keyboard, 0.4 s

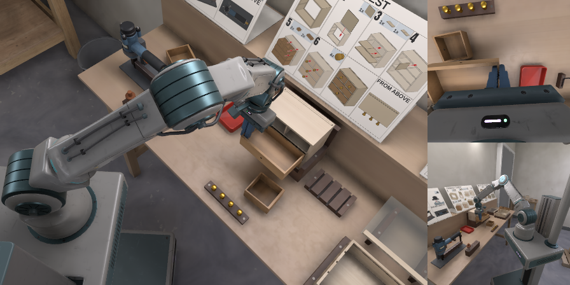R 130 901 566, -11 99 -12, -70 0 72, 3. Base. Camera 1030, 3 86 51, 100 -4 0

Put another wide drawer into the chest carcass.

> d2 w3 x3
